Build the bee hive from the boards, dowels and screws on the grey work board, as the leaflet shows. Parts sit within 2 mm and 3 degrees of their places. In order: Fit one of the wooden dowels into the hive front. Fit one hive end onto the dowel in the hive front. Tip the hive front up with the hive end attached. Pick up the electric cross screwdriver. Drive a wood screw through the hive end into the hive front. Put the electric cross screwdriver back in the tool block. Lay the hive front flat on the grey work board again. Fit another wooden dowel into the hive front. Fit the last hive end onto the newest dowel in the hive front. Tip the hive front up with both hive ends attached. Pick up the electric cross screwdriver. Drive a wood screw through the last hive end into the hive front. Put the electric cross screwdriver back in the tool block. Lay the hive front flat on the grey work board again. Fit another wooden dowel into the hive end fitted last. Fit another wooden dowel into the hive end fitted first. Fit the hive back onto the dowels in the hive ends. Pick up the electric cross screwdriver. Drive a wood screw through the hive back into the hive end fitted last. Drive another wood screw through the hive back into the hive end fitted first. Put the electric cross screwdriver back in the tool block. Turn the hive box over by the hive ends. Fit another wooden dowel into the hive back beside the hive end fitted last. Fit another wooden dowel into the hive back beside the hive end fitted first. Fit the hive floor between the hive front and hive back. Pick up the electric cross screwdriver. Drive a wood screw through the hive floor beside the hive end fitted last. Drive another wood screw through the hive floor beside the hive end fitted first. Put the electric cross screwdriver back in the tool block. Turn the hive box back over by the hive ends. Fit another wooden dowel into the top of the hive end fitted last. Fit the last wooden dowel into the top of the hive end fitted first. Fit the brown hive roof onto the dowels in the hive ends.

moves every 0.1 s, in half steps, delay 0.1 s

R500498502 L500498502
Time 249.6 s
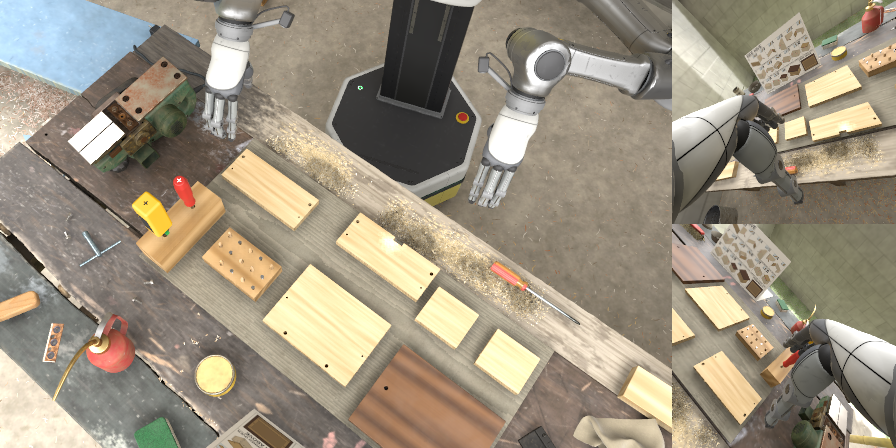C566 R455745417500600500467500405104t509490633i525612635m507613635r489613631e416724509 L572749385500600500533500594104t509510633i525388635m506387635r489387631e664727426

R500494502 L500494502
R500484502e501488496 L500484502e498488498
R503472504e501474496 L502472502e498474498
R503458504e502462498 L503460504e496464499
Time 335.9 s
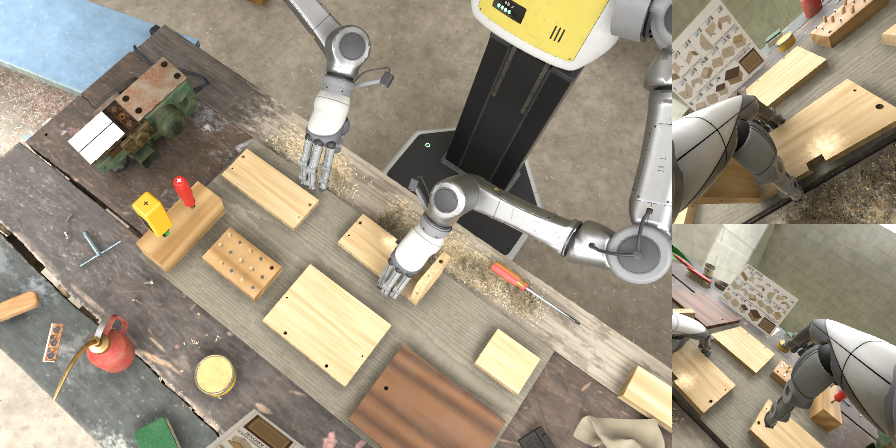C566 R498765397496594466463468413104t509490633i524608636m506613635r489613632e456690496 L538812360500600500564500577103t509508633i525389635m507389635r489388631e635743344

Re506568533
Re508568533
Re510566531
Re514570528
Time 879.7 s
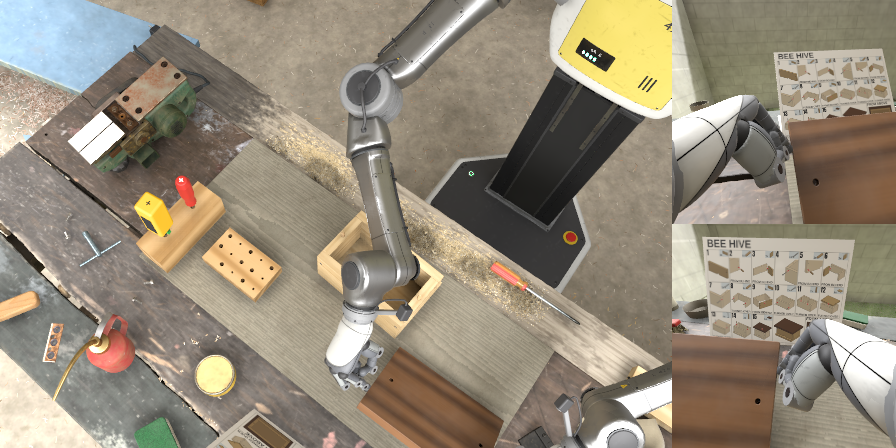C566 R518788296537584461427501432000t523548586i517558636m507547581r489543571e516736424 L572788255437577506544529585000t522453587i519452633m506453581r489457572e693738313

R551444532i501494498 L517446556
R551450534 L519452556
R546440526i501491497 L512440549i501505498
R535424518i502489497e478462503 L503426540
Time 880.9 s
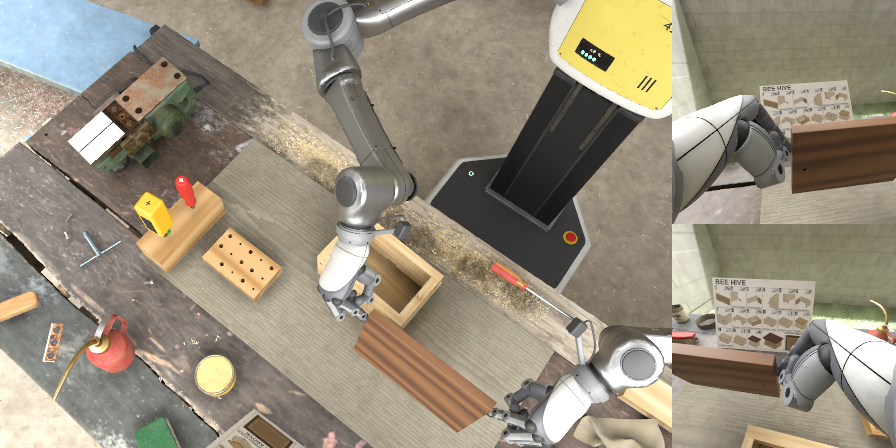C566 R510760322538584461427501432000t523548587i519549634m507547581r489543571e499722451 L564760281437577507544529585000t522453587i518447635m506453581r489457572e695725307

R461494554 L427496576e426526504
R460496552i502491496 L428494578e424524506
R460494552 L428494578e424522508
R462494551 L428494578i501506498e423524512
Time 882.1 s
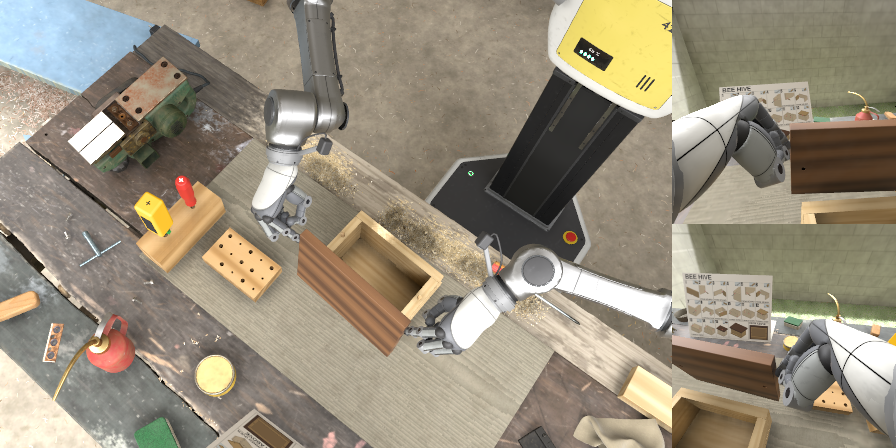C566 R484760358539584461428501431000t523548587i518553635m507547581r489543571e495708485 L536760315437577506544529585000t522452587i518444636m506453581r489457572e666736313

R554490527i496500500 L523494555e509512505
R559492533i499491497 L528496561i502508497e511514507
R561496536 L532498562i501506498e511518509
R561502536 L532504560e511522511
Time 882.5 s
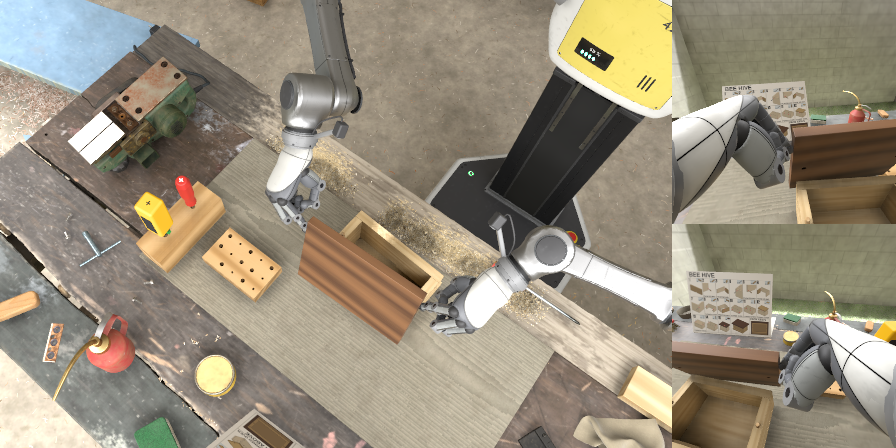C566 R491759367537584461427501432000t523548586i517562637m507547581r489543571e497706495 L544759324437577506544529585000t522453587i520453633m506453581r489457572e671738313

R561510534 L530514561i500504498e510526515
R558516531i499493498 L528518557i501506497e510528517
R549514520i499493498 L518516546i501506498e504522514
R537506507i499492497 L507510535
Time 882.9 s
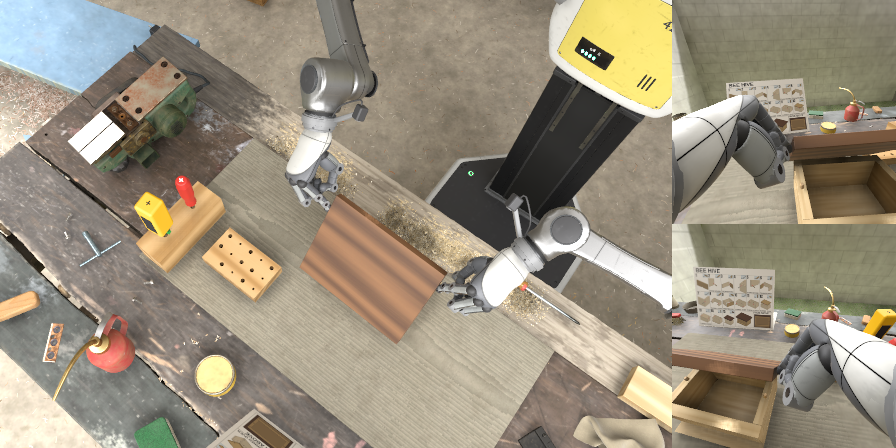C566 R499763376537584461427501432000t523548586i518555636m507547581r489543571e500707502 L552763333437577506544529585000t522453587i519451633m506453581r489457572e676743316

R528500496i500490497 L497504525
Li501505498
L492498517
Ri501490496 Li501505498
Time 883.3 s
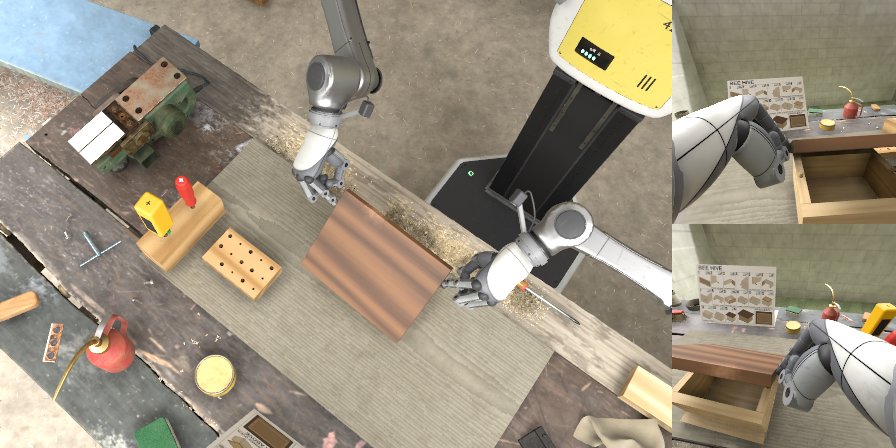C566 R501764378538584461427501432000t523548586i518555635m507547581r489543571e500707503 L553764335437577506544529585000t522453587i519448634m506453581r489457572e676744316

Ri501489496 Li501505498
hold
Ri501489496 Li501504498
R523498493 L494502519
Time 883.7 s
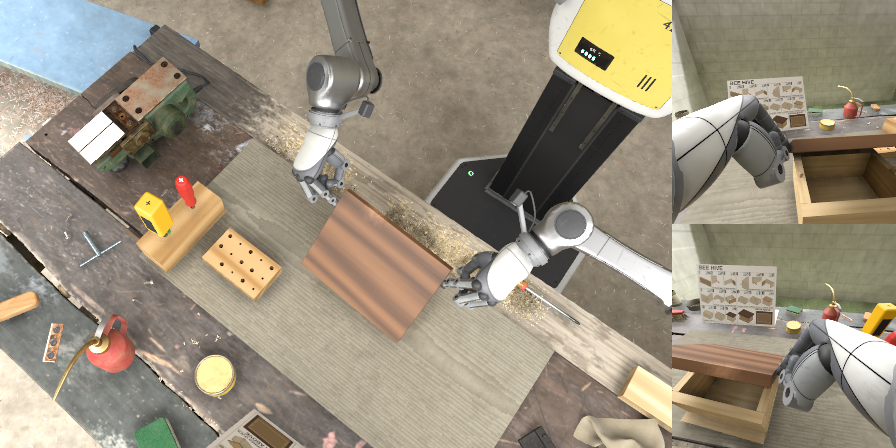C566 R501764378538584461427502431000t523548586i518552635m507547581r489543571e500707503 L553764335437577506544529585000t522453587i519449634m506453581r489457572e676744316

R533506502 L502512528
R542514511 L508520533
R546518512 L511524537
R544522510 L511526535i500503499
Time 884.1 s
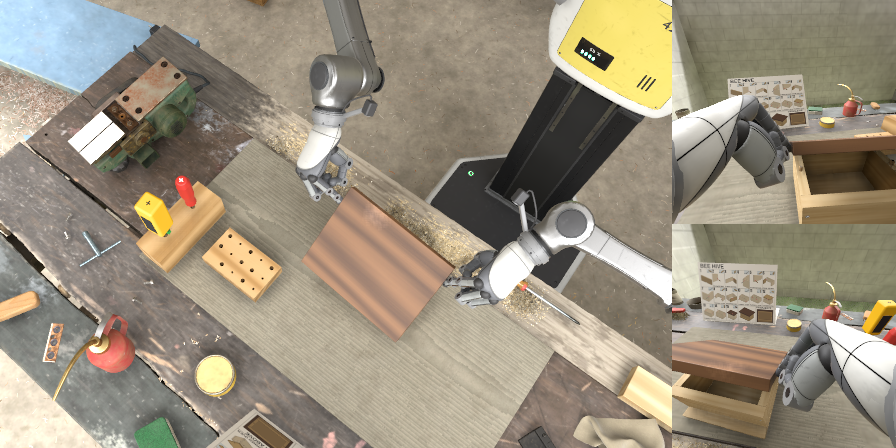C566 R503766380538584461427501431000t523548586i519550634m507547581r489543571e501709505 L555767336437577506544529585000t522453587i519449634m506453581r489457572e678746318

R539524507 L508528533i500502499e504520516
R535526504i500493497 L504530530e500518514
R531524502 L499526526e498516512
R526518499 L497522525i501503499
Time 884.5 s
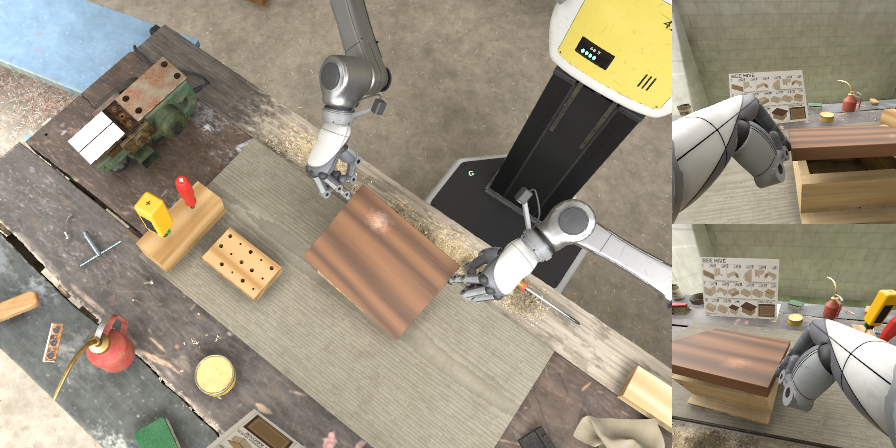C566 R508772384538584461427501431000t522548587i519549634m507547581r489543571e504714509 L559774340437577506544529585000t522452587i518446635m506453581r489457572e682751321

R526514497 L497518523
R524510495 L495514521
R521504491i500495498
hold
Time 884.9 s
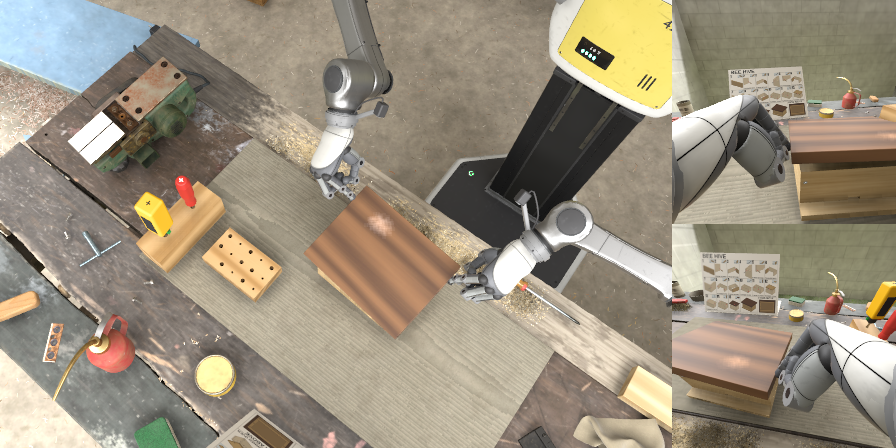C566 R509776385538584461428501431000t522547587i519548633m507547581r489543571e505716510 L560777341436577506544529585000t522452587i518445635m506453581r489457572e683753323

R519496489i500496498
Li501505498
R519494487i499500500 L492498517
R512494482i498501500e491502481 L494492519
R510494481e491502479 L495490521
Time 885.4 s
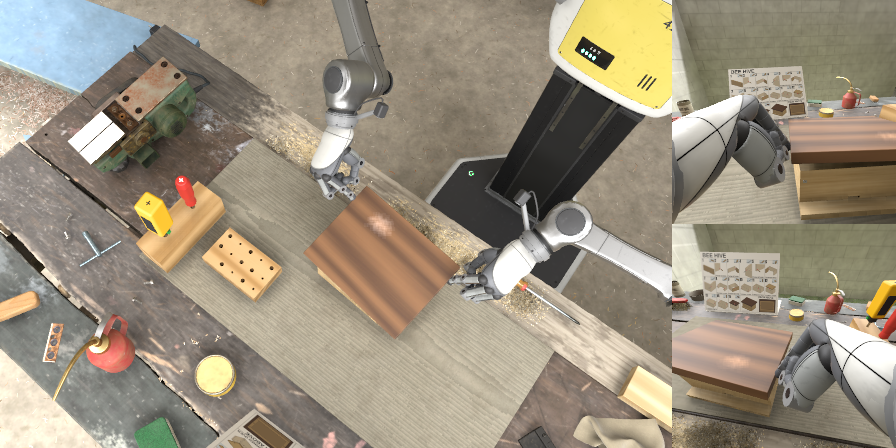C566 R509776385539584462428502431000t522547587i519549633m507547581r489543571e504715509 L560777342436577506544529585000t522452587i518444636m506453581r489457572e683753323

R514498482i499498499e496512482 L494494519
R519502487e500518488 L494502517
R521504491 L494506519i501506498
R521504491 L494506519
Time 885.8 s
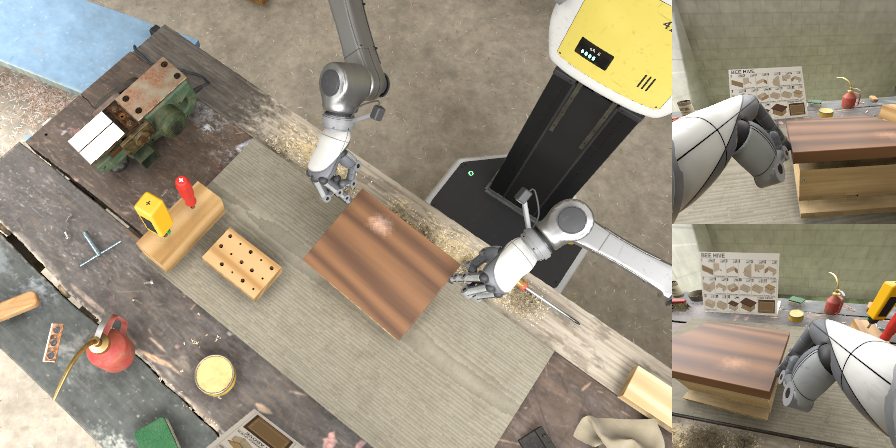C566 R507776384539584462428502431000t522547587i519550634m507547581r489543571e504716508 L560777342437577506544529585000t522452587i518445635m506453581r489457572e683753323

hold
R519498489i499499499 L492500515
hold
Ri499500499
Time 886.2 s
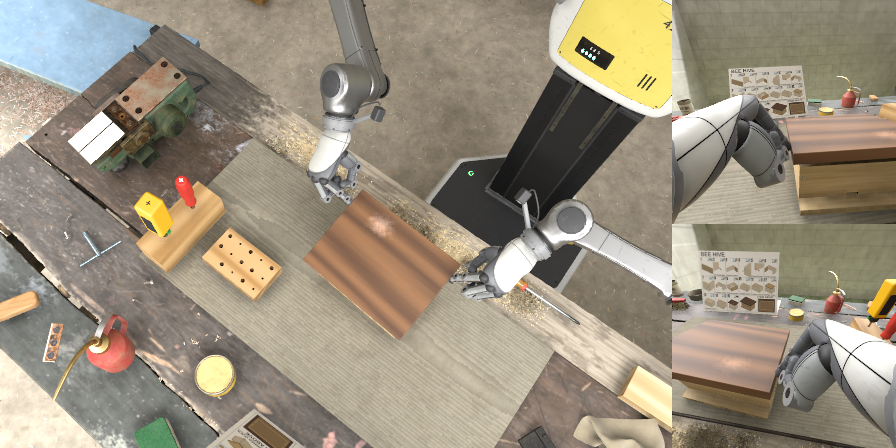C566 R508777384538584461428501431000t522547587i519550634m507547581r489543571e504717508 L561778342437577506544529585000t522452587i518445635m506453581r489457572e683754323

Ri498500499
Ri498501500
hold
Ri498502500
Ri498502500
R521496489i497503500
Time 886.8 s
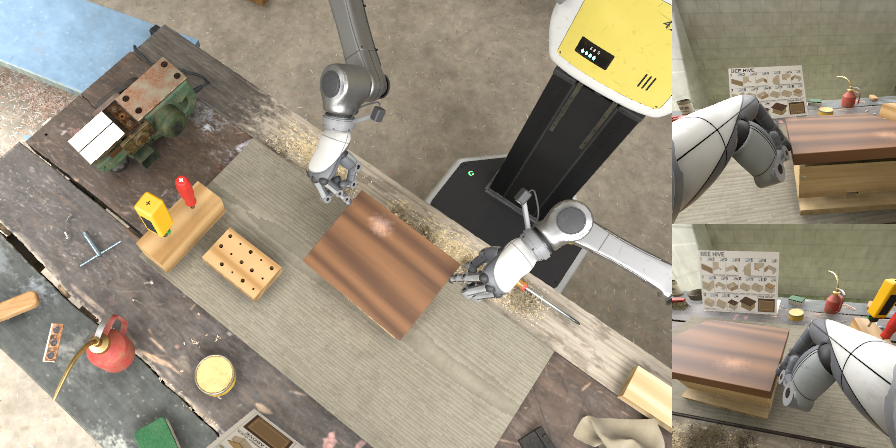C566 R508778384538584461428501431000t523548587i518552634m507547581r489543571e504717508 L561778343437577506544529585000t522452587i518445635m506453581r489457572e683754323

R523496491i497503500
R525496493i497503500 L492498513
hold
hold
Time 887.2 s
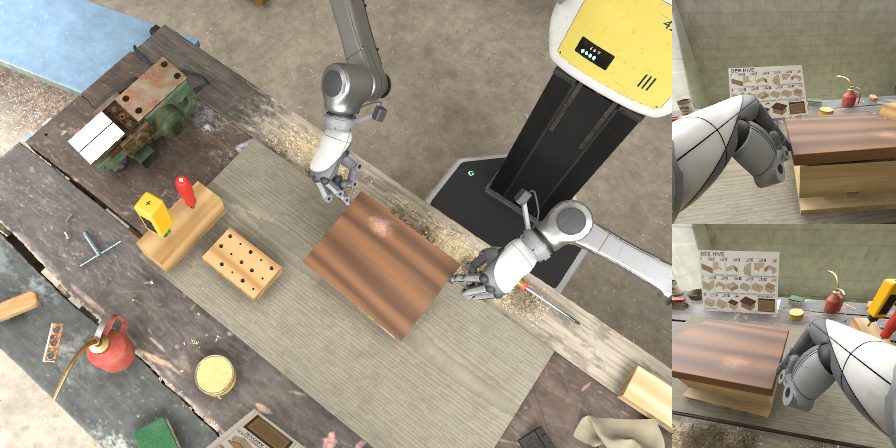C566 R508778385538584461427502431000t523548586i518556636m507547581r489543571e505717509 L561779342437577506544529585000t522452587i518446635m506453581r489457572e684754323

Ri498500499
L492498515
hold
Ri498499499
hold
Li501504499
R521496491
R523496493i499498499
R526498497 L490500513i501507497
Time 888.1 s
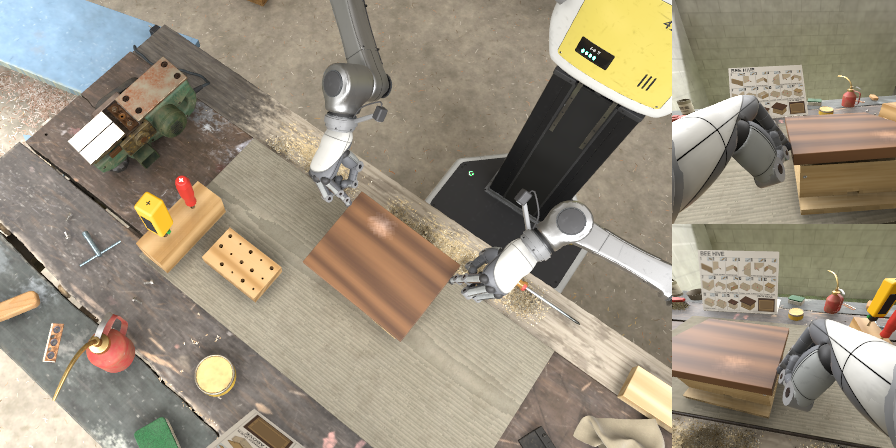C566 R509778385538584461427502431000t523548586i518556636m507547581r489543571e505717509 L561779342437577506544529585000t522452587i518443636m506453581r489457572e684754323

R526498497
R524500495i499498499 L492500515i502508497
R521500493i499498499 L492502515i503515494
R521502491 L492502515i503514495
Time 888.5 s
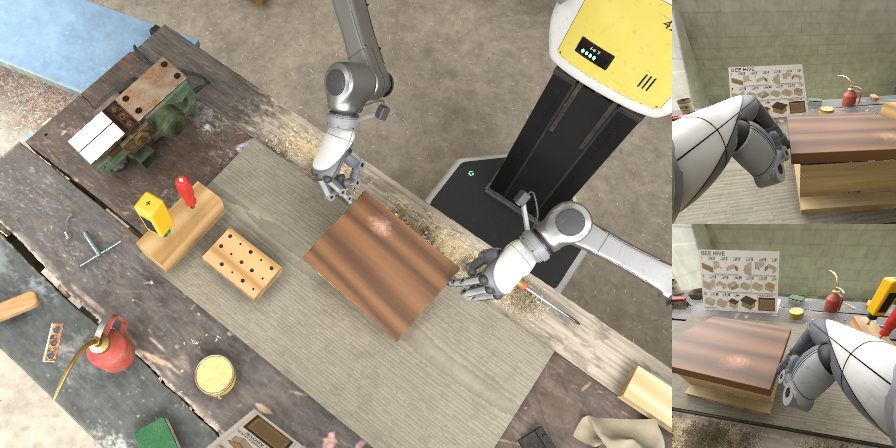C566 R510778386538584461427501431000t523548586i518555635m507547581r489543571e505718510 L561780342437577506544529585000t522452587i517441636m506453581r489457572e684754324

R519502491 L492502517i503515495
L492502517
R521500491 Li503515495
L492500515i503515495
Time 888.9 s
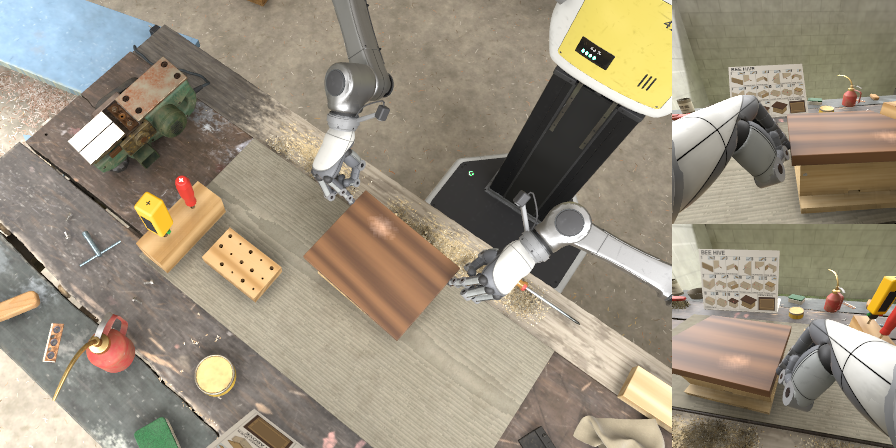C566 R510779386538584461427501431000t523548586i518554635m507547581r489543571e505718510 L561781342436577506544529585000t522452587i518443636m506453581r489457572e684755324

Li503516494
Ri498500499 Li503516494
R521500489
Ri498501499
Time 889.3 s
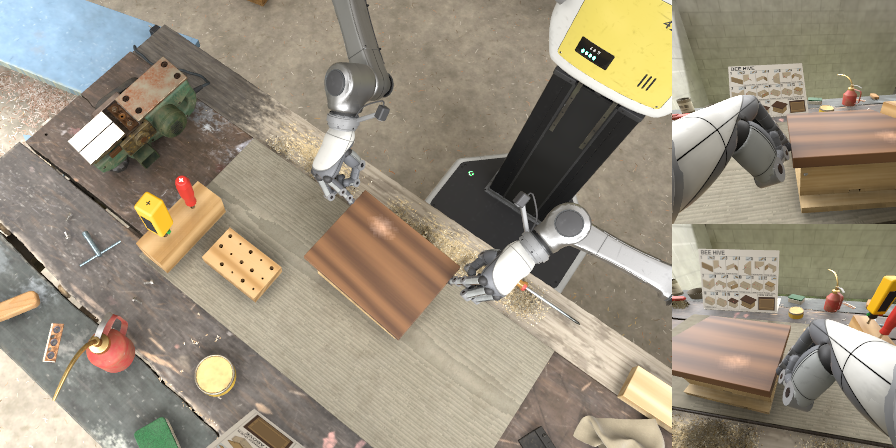C566 R509779386538584461427501431000t523548586i518554635m507547581r489543571e506718510 L561781342437577506544529585000t522452587i518446635m506453581r489457572e684755324

Li503514494
hold
Li502515494
R522498487i498501500 Li500514494
R522498485 Li500508496
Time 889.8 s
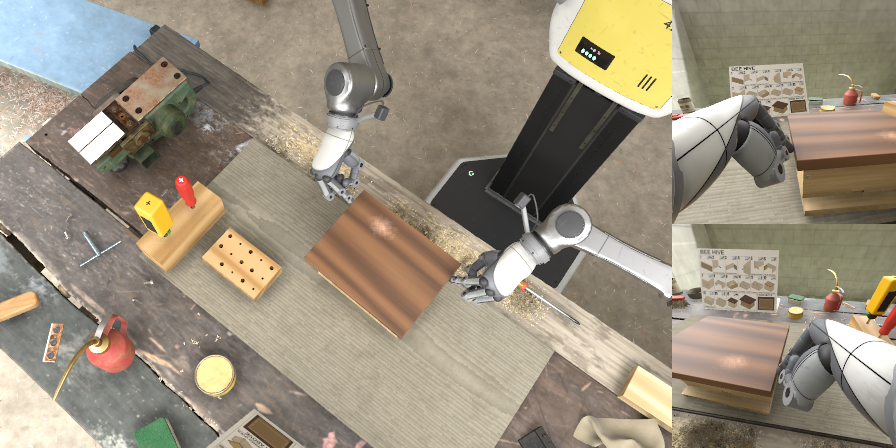C566 R509779386538584461427501432000t523548586i518555635m507547581r489543571e506718510 L561781342437577506544529585000t522452587i521453633m506453581r489457572e684755324

R520496485
R522496485 Li499506497
L488496520i499506497
Ri499497498 Li499502499
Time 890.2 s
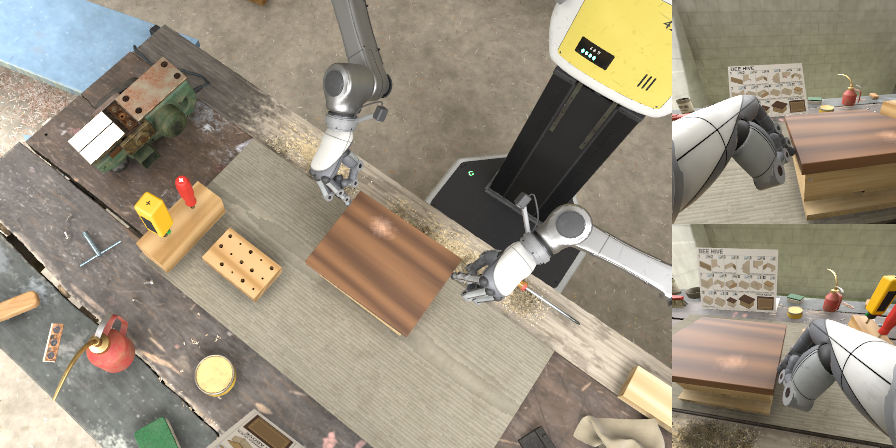C566 R509779386538584461427501432000t523548586i518557636m507547581r489543571e505718510 L561781342437577507545529585000t522454587i521457631m506453581r489457572e685754324

Ri499496498 Li499500500
Ri500495498 Li499501499
Li499500500
Ri500495498
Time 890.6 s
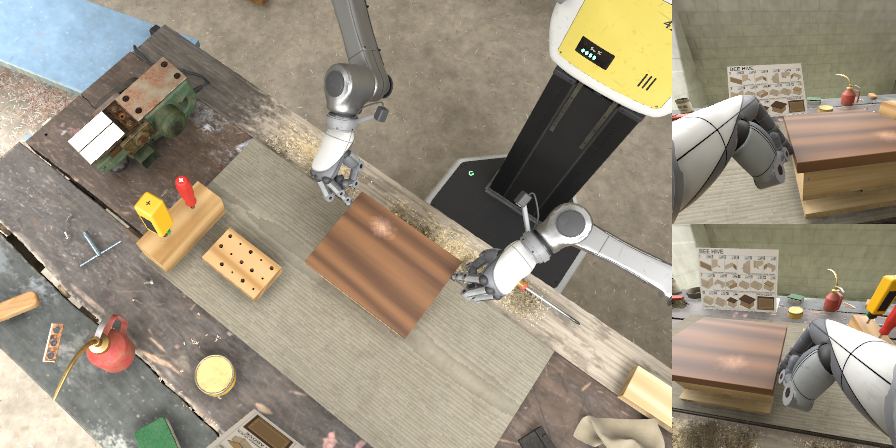C566 R509779386538584461427501432000t523548586i518557636m507547581r489543571e505718510 L561781342437577507545529585000t522454587i519454633m506453581r489457572e685754324

Ri500495498 Li499499500
R519496489i500495498 L491498511i499502499
R512496496 L499498506i499502499e497496496
R503496504 L506498501e505494493
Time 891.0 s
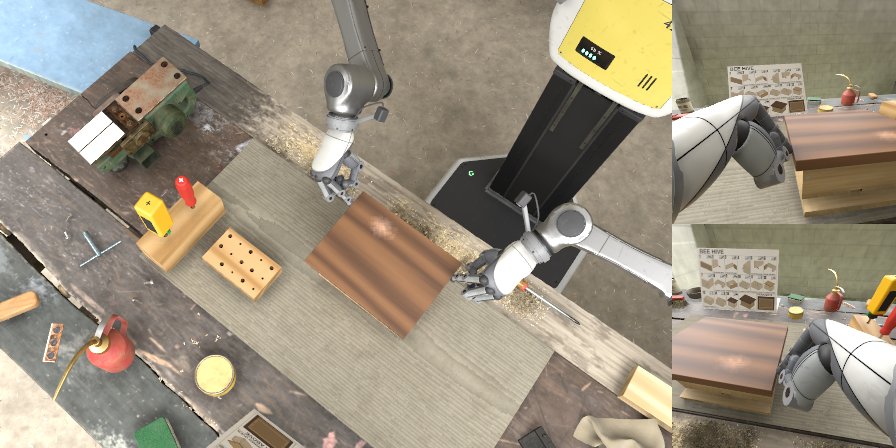C566 R509779386538584461427501431000t523548586i518554635m507547581r489543571e505718510 L561781342437577507545529585000t522453587i519451633m506453581r489457572e685754324

R493496511 L515498494e515494494
R488488514 L521488489e519488491
R489464511i500501500 L519466489i499496501e512478484
R495448505500498502500 L507450493e497472478
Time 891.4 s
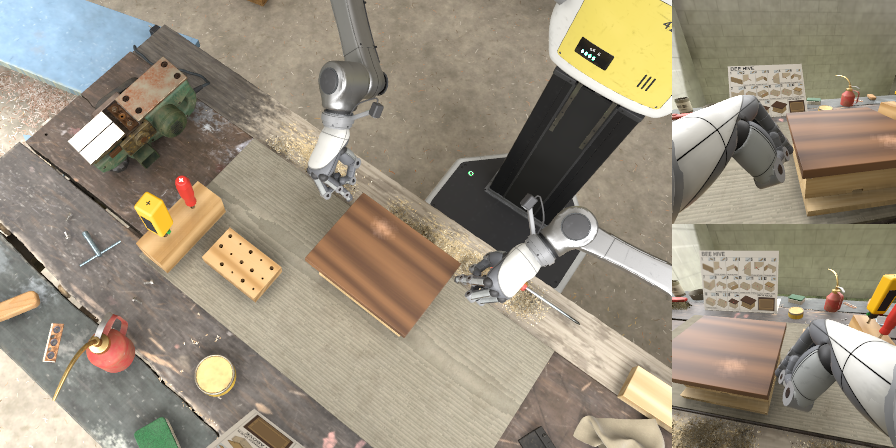C566 R507778388540583461428501430000t522548587i519549634m507547581r489543571e505713512 L564779341436576508545529584000t522453587i519453633m506453581r489457572e688751322

R497450492497494510500i500501500 L489450493493506495500i499495502
R501464480494490517500i500501500 L471462494487512490500
R502484467493488523500 L455480496482516486500i500498501
R505500461491486527500 L447494497478518485500i500499500
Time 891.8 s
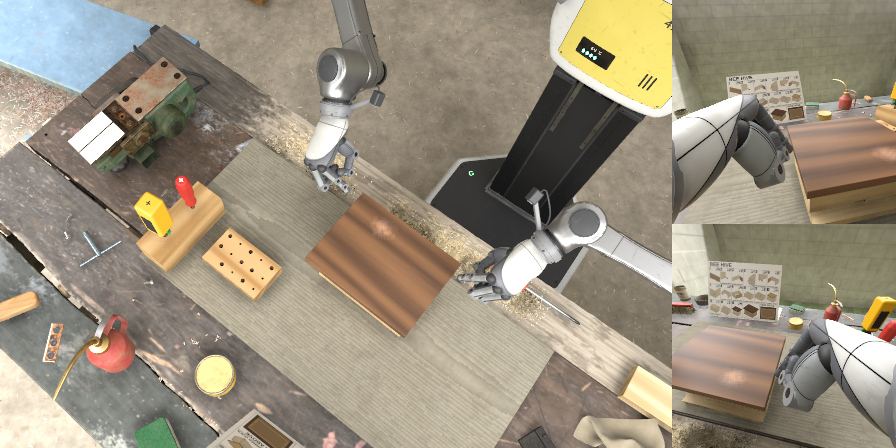C566 R506769386535585461431495428000t522547587i519549634m507547581r489543571e504709511 L561771339439579507550531581000t522453587i519449634m506453581r489457572e683745317

R505506459490484530500 L445500495478520483500
R507506461490484530500 L449502497478520485500e437454480
R507506461490484530500 L459512497482516488500i500501500
R507508463491484527500 L473520497489510491500i500500501
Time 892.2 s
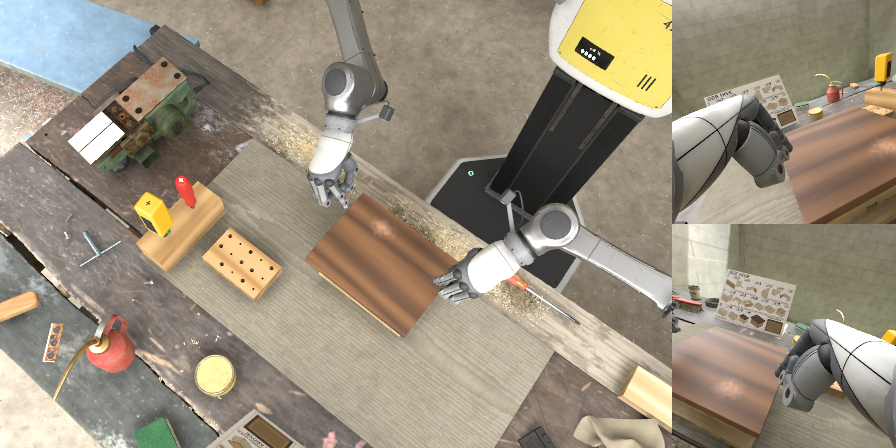C566 R506770377521588458443477421000t522547587i519549633m507547581r489543571e504719506 L549771338450587501565537567000t522452587i519449634m506453581r489457572e670737313

R506518469493488521500 L490518499495506495500
R505524479494492515500 L500512500
R505520491495496509500
R504510497
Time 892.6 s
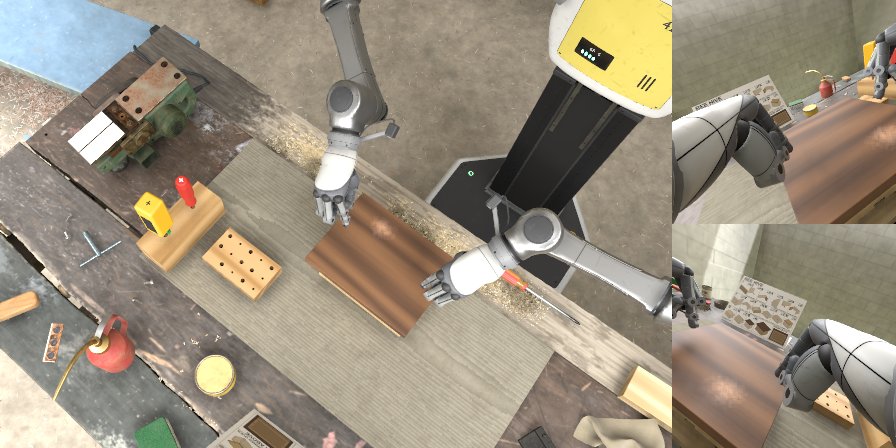C566 R506774370511589455456464418000t522547587i519549633m507547581r489543571e505729501 L545775338454589499570537561000t522452587i519449634m506453581r489457572e665736313

R502504502500500500500
L502498502
hold
hold
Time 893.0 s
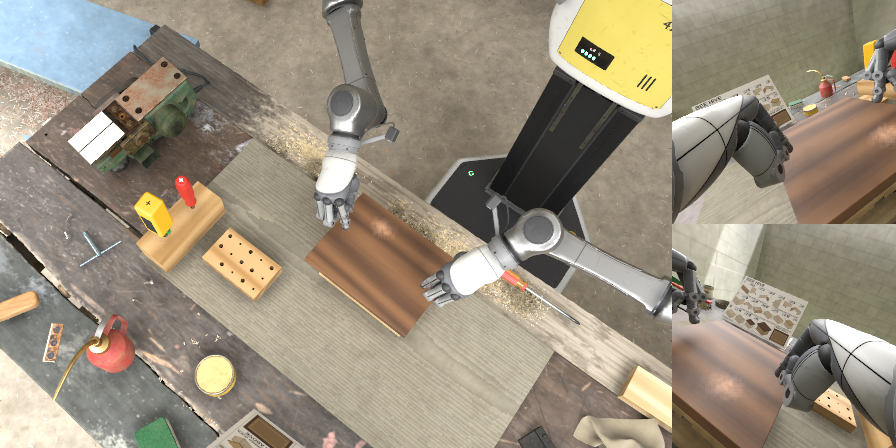C566 R506776370510589455457463418000t522547587i519549633m507547581r489543571e506731501 L545776338454589499570537561000t522452587i519449634m506453581r489457572e665736313

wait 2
R504498499 L504498499
R504498497 L506498497
hold
R504498499
hold
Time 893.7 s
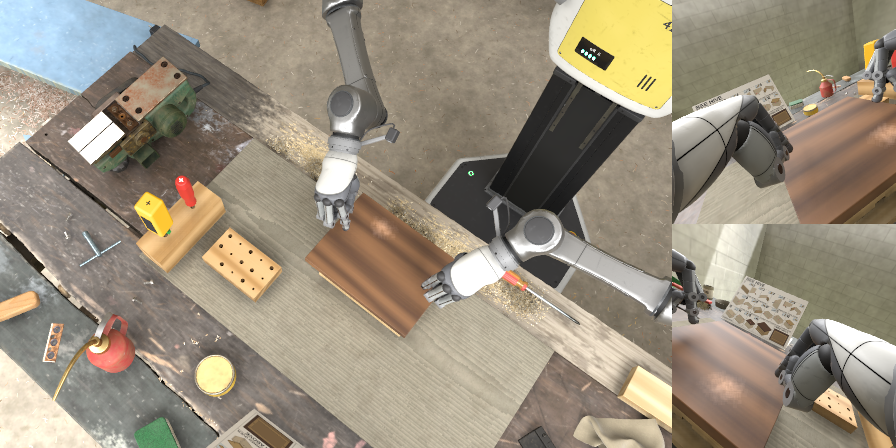C566 R506776369510589455457463418000t522547587i519549633m507547581r489543571e506731500 L546776337454589499570537561000t522452587i519449634m506453581r489457572e666736313

L502500502
R502506500 L502508500
R502520498 L501520496498500502500
R502526498 L501524496
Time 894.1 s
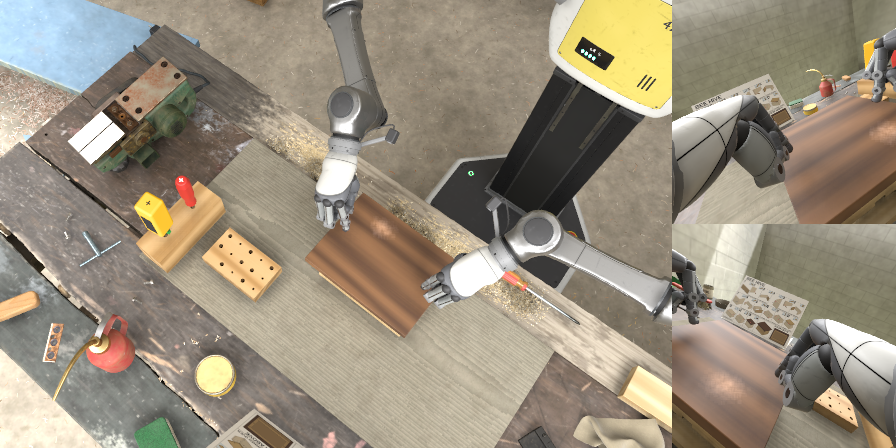C566 R506778369510589455457463418000t522547587i519549633m507547581r489543571e507733500 L546778337453589499570537561000t522452587i519449634m506453581r489457572e666738314

R502522500 L502520498
R502520500i500501500 L502518500
R504526501i499504501 L502518500e499504504
R502532500 L502524498
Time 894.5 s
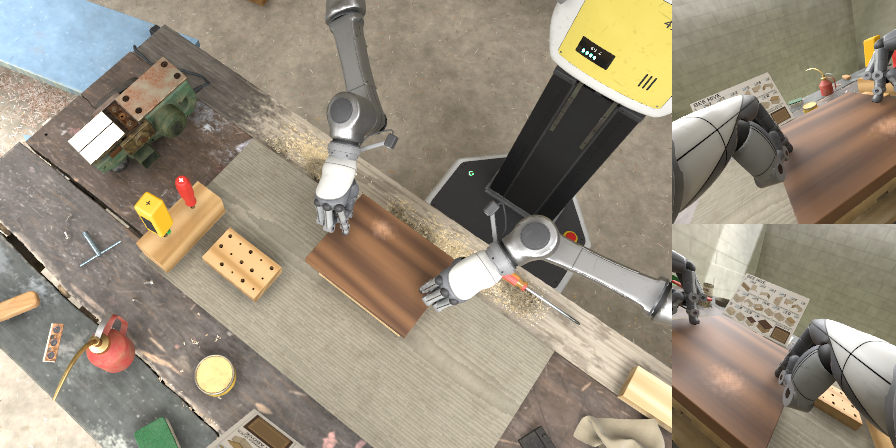C566 R506781369510588454457462418000t522547587i519549633m507547581r489543571e508735500 L546781337453588498569538561000t522452587i519449634m506453581r489457572e667740315

R502538498502500500500i499501501 L502528498i499499500
R502540498 L500532498
R500542498i499502501 L497538496i499499500
Ri500502500 L497540494
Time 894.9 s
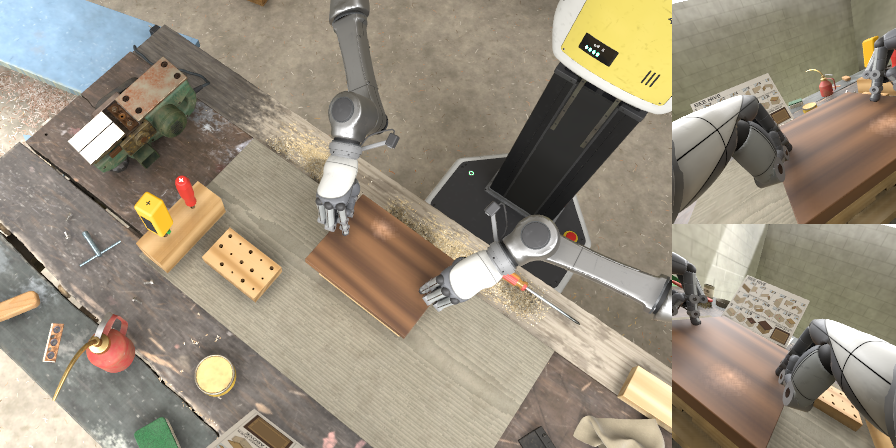C566 R506781369509588453458460418000t523548587i518552635m507547581r489543571e510737500 L546782338451587498569540561000t522452587i518447635m506453581r489457572e667741316

Ri499500500
Ri500499500
hold
Li500501500
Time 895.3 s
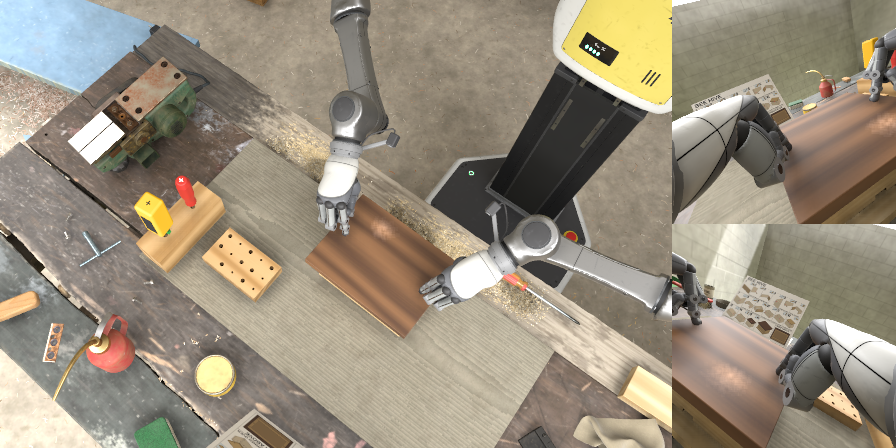C566 R506782370509588452458460419000t523548586i518553635m507547581r489543571e510738500 L546782338451587497569541560000t522452587i518446635m506453581r489457572e667742316

hold
Ri500499500 Li500502500
R497544492i500498499 L495542491i500504499
R497548492 L495546491i501505498
R497548492i500500501 L495548491i501506498
hold
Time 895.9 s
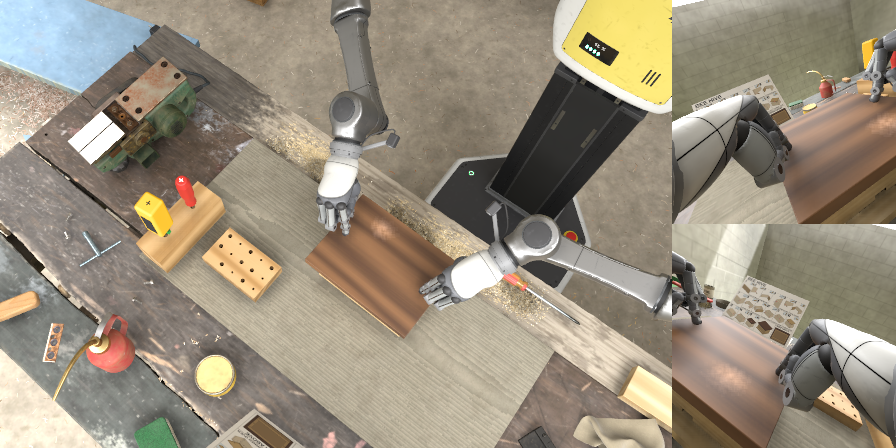C566 R506782370509587452458460419000t523548586i519552634m507547581r489543571e510738500 L546782338450587497568541560000t522452587i518445636m506453581r489457572e668742316

R497538492 L493538491i501508497
R497524490 L493522491i500506498
R497506490i500496499e485478494 L493504491i501507498e491484491
R497488494i499503501 L497486494i501507497e492474485
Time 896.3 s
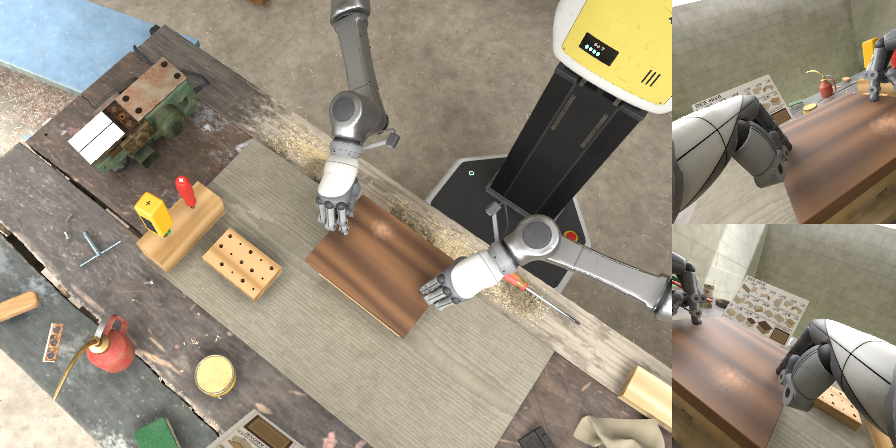C566 R506781369509588453457461418000t523548586i519552634m507547581r489543571e508736499 L546781337452587498569540561000t522452587i518447635m506453581r489457572e667740315

R485466510i499502501 L516464486
R470444530i500499500 L543444474i500501499
R471446538i500497499 L549450477i499496502
R480466529i500498499 L536468483i499495502
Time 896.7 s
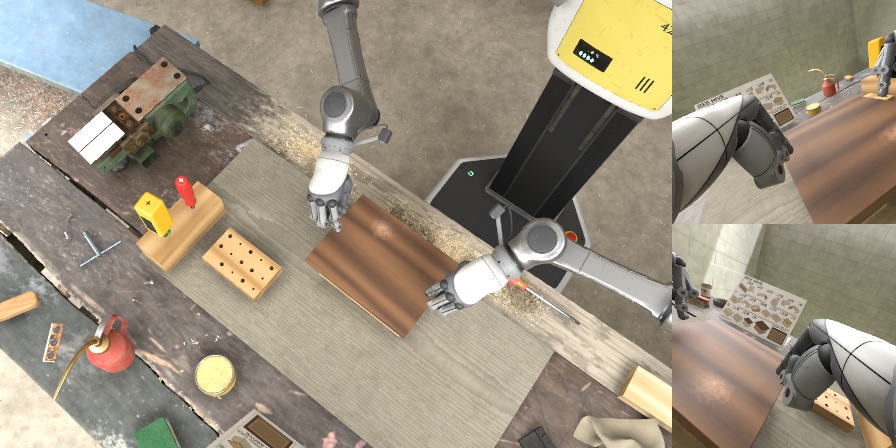C566 R500774372510589455457463418000t523548586i518552635m507547581r489543571e505724504 L550774332453588498569538561000t522453587i519453633m506453581r489457572e673734310

R486488514 L519488487
L505498493i500498501
hold
hold
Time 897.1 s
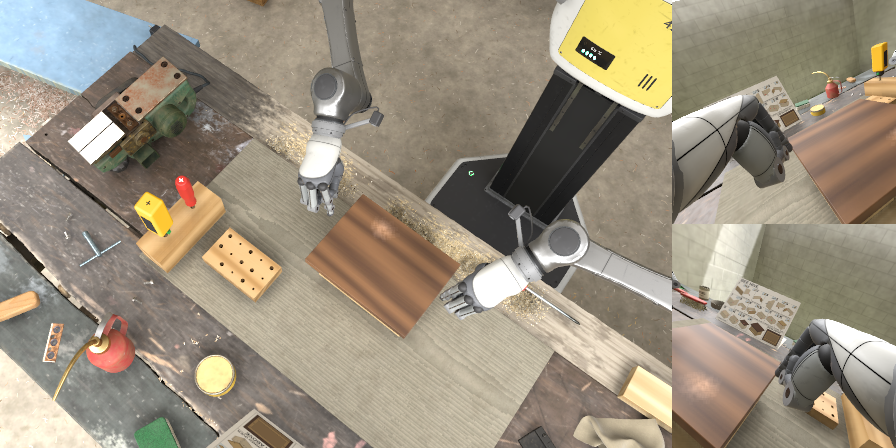C566 R498771375510589455457463418000t522548587i519549634m507547581r489543571e505722505 L553771331453588499570538561000t522452587i519448635m506453581r489457572e675732310

L504498501
hold
hold
L502502500
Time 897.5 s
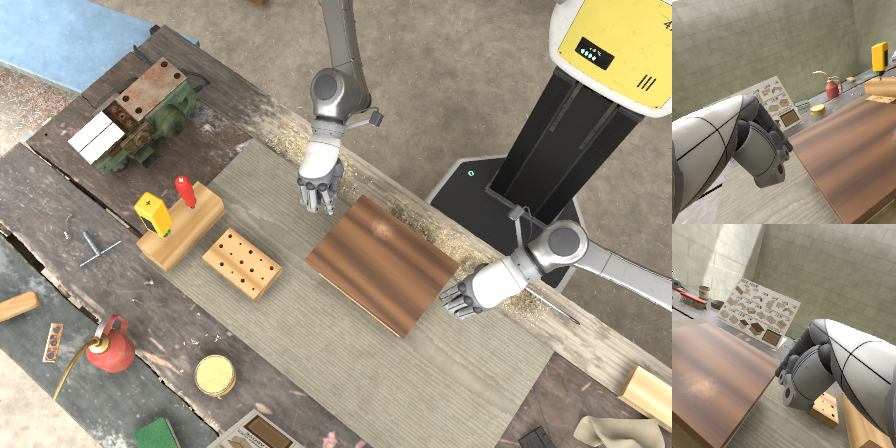C566 R498771375510589455457463418000t522548587i519549634m507547581r489543571e505722506 L554771331453588499569538561000t522452587i519448635m506453581r489457572e675732310

hold
R504500501
hold
hold
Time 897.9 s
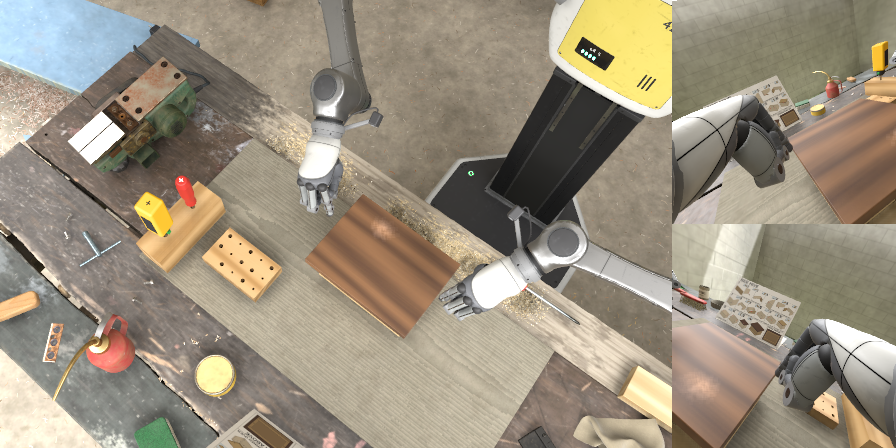C566 R498772375510589455457463418000t522548587i519549634m507547581r489543571e505722506 L553771331453588499570538561000t522452587i519448635m506453581r489457572e675732310

R497474527 L531476502e521478489
R491452554 L557452503e544460480
R492442566 L569442505
R492442566 L569442505
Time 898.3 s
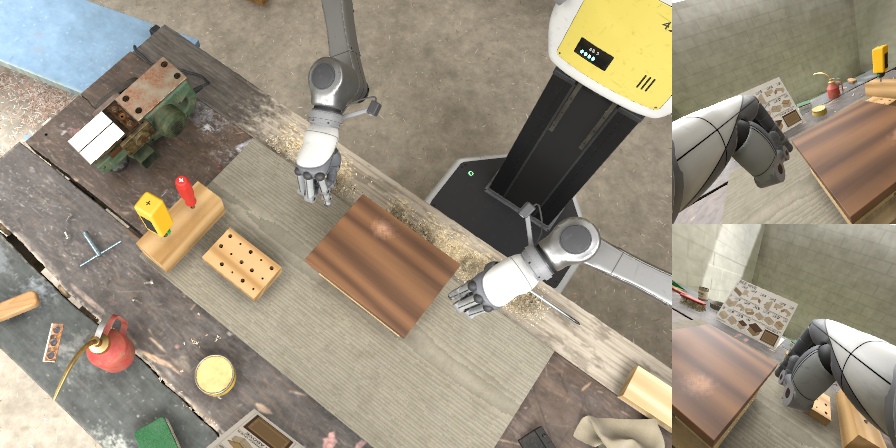C566 R497767381510589455457463418000t522548587i519549634m507547581r489543571e505715511 L559767331453588499569538561000t522452587i519448635m506453581r489457572e680728308

R490444562 L567444503
R489448558 L561448502
R494462543 L545462502e533462494
R497476527 L529476502
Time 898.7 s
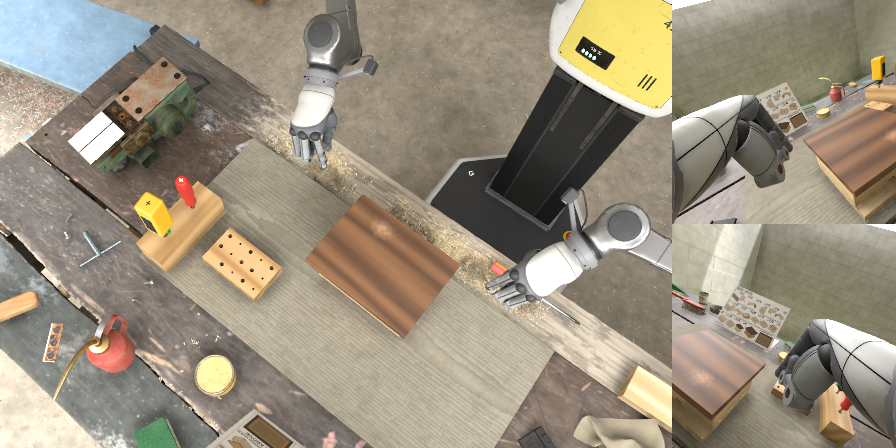C566 R494754394510589455457463418000t522548587i519549634m507547581r489543571e509699523 L573755331453588499569538561000t522452587i519448635m506453581r489457572e693720305

R500490512 L514488502
hold
hold
hold
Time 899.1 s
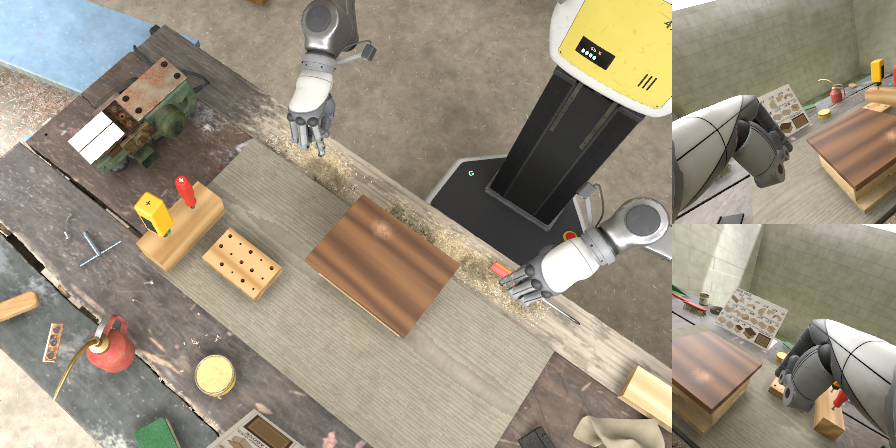C566 R494752398510589455457463418000t522548587i519549634m507547581r489543571e510694525 L576751332453588499569538561000t522452587i519448635m506453581r489457572e696716305

hold
Lt499499508i499491502m500500504
Lt496508531i499471505m499498521r500501514
Lt490533546i502453503m499476544r499491539
Lt488552537i504456500m500442548r498452557
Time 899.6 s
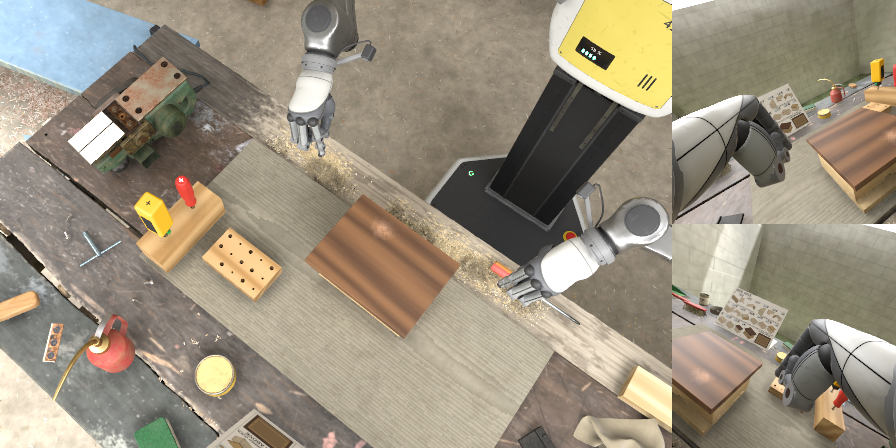C566 R494752398510589455457463418000t522548587i519549634m507547581r489543571e510694525 L576751332453588499569538561000t522452597i518438637m506454587r489458575e696716305

Lt491547517i504470497m501445532r499433544
Lt495529501i503482496m501462510r501442519
Lt498512498i503490498m501482501r501474501
Lm500490500r501490498
